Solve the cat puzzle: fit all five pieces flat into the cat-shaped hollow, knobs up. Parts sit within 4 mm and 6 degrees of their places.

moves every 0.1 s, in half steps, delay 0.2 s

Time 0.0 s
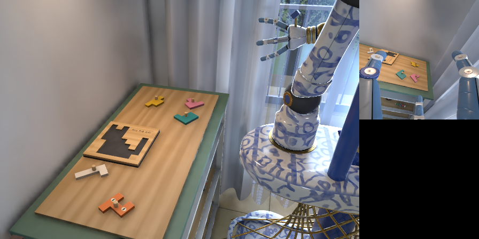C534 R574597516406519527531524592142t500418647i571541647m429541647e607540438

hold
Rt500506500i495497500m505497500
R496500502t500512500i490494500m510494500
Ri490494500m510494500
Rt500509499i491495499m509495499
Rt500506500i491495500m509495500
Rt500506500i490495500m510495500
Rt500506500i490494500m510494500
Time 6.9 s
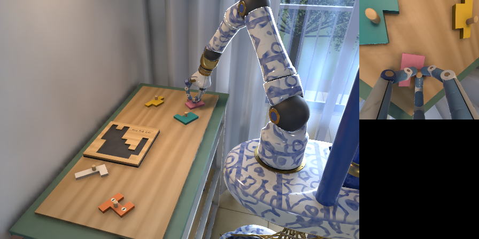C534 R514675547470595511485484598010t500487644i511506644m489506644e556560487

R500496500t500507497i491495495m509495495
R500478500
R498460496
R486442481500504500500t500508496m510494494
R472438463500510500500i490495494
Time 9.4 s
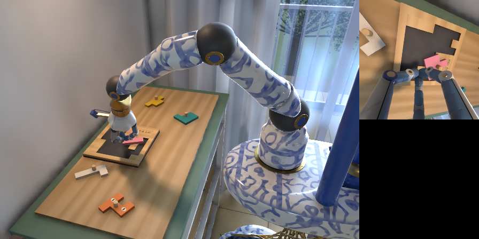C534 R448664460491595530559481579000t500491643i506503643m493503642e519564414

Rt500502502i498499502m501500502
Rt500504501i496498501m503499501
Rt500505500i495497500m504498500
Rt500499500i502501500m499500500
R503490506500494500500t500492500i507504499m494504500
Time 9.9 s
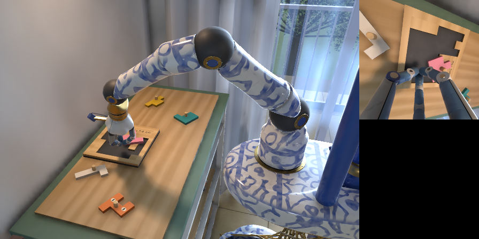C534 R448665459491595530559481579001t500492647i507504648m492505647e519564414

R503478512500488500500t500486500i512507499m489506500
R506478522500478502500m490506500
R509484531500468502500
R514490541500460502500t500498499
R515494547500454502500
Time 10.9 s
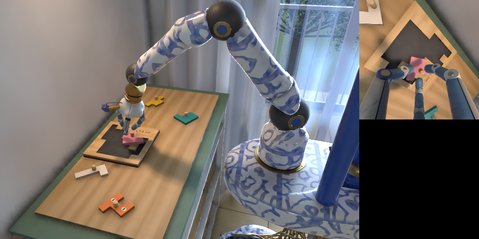C534 R453660476473595517501483599028t500478646i519511647m481511647e528553435

R508500525498476500500
R505500514500486500500
hold
hold
R500518496
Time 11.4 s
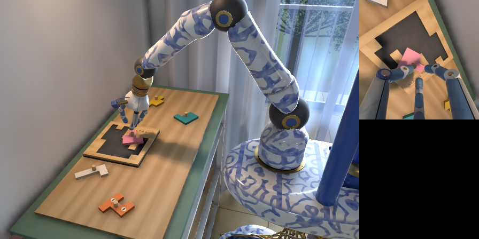C534 R454660480471595512486484598028t500478646i519511647m481511647e531552444

R501538494t500502501i497498500m503498500
R500544496t500501500i497498499m503498499
R500538498t500505498i492495496m508495496
R502528500t500504500i497498500m503498500
R502518500t500504498i496497498m504498498
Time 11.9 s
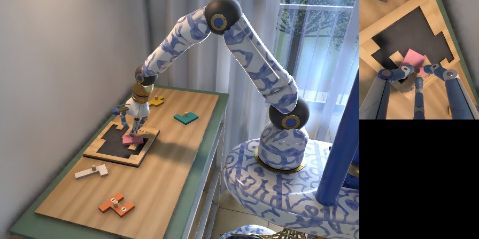C534 R454668479471595512486484598021t500480646i515509646m484509646e527555445

R500510500t500499501i502501502m498501502
R500506500t500501500i499499500m501499500
Rt500506498i492496497m507496497
Rt500511496i485492492m515492492
R500502500t500511495i485491491m515491491
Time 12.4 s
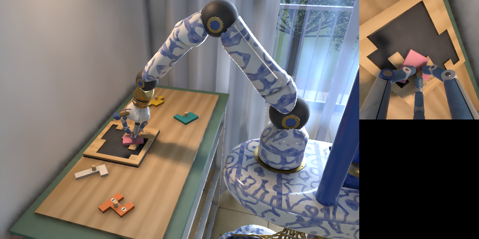C534 R454671479470595512486484598014t500485645i513507646m487507645e525556445

Rt500505497i492495495m509495495
hold
hold
R500498500m508496496
hold
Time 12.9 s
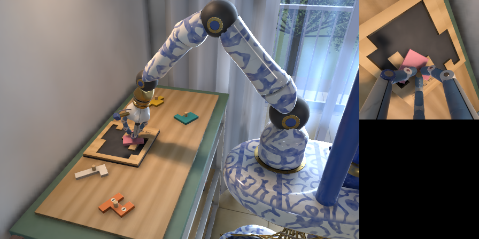C534 R454671479471595512486484598010t500486644i511506645m489506645e525556445

hold
hold
R500482500
R500466498
R497456486500508500500
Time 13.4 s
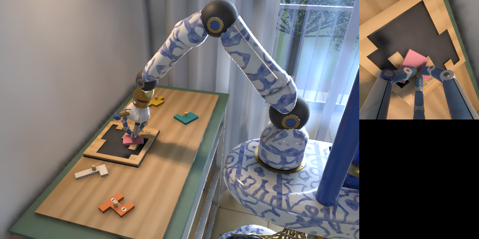C534 R454670479471595511486484598010t500486644i511505644m489506645e526556445

R491454471500518500500
R483470447502532496500t500507498i491497496m509495495
R477486432503542494500
R475498428506542495500
R480506436504538496500t500508496i489495494m510493494
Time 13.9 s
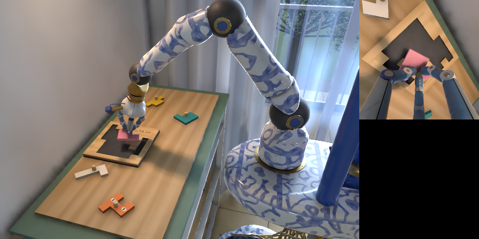C534 R451661470476595518507483598010t500486645i511506645m489506645e527554431

R485514453502528496500t500509495i488494493m512492492
R491518471502518498500i487493492m513492492
R497514486t500507496i490495494m511493493
R500504496500502500500t500505497i493496496m508495495
R500500500
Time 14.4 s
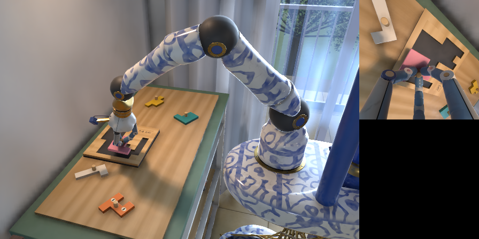C534 R448664459484595525528480594009t500486645i510506644m489506645e522560419

hold
R498502502
R495508515498498498500
R492516525496496498500
R496520520
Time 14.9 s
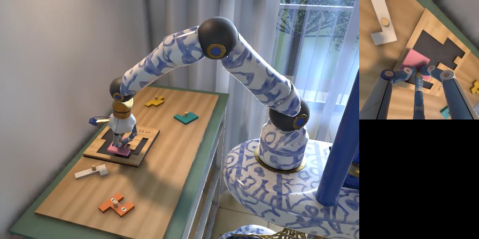C534 R447666461484596524527481594010t500486645i510505644m489506645e521561420

R499520508
R500516500500500500500
R500514500
R500510500
R502506498
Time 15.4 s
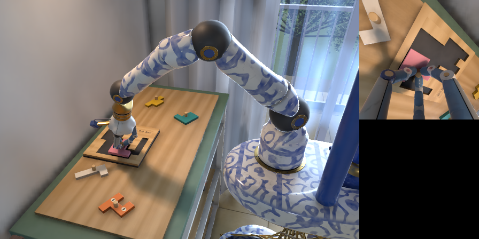C534 R447670463484596523527482595010t500486645i510505644m489506645e518563422

R500504498
R500504498498500500500
R502506500494500499500
R502506502490500499500
R502506504488500501500
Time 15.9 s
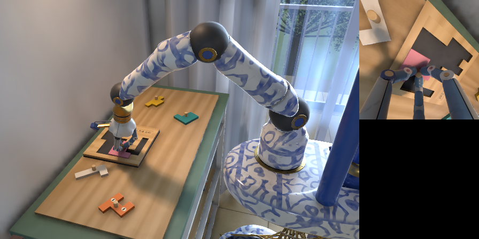C534 R447672462485597521527483595010t500486645i510506644m489506645e517564423

R502506504490500501500
R502504504494500501500
R500502500
hold
hold
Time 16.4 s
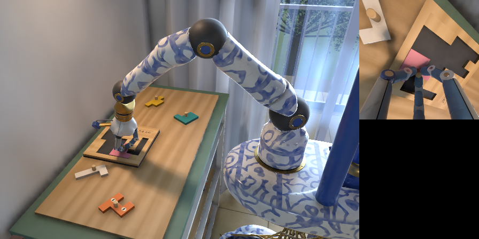C534 R447673463484598515527490596011t500485645i511506645m489506645e517563428

Rt500503499i497498499m504497498
R500498500t500499500i499500500m501500500
Ri501500500m499500500
Rt500498500i501501500m499501500
Rt500498500i502501500m498501500
R500496500t500497500i502502500m498502500
R500478500t500498500m498501500
R501462494t500498500i504503500m497502500
R505458465502494500500t500498501i504503501m496503501
R508464433502488502500t500497501i504502501
